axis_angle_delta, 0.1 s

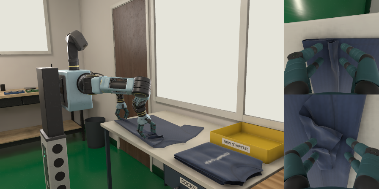R 443 -214 40, 27 -3 -96, -96 10 -27, 60, tips 18 -38 131, 19 38 131, -19 38 131, -19 -38 131. L 512 264 35, 5 0 -100, 99 -12 5, 36, tips 19 26 131, 19 -26 131, -19 -27 131, -19 26 131. Base. Camera -358 -1374 532, 54 82 -16, 83 -55 -3

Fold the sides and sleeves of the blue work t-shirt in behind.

right position: 1.3 -0.1 -0.2; rotation: 0.00 -1.00 0.00 2.9; gripper: 6.0; thumb: 0.0 -0.1 0.0; index: 0.0 0.0 0.0; middle: 0.0 0.0 0.0; ring: 0.0 0.0 0.0
left position: 0.9 -0.1 -0.1; rotation: -0.17 -0.99 0.00 3.0; gripper: 3.6; thumb: 0.0 0.0 0.0; index: 0.0 0.0 0.0; middle: 0.0 0.0 0.0; ring: 0.0 0.0 0.0
base: 0.0 0.0 0.0
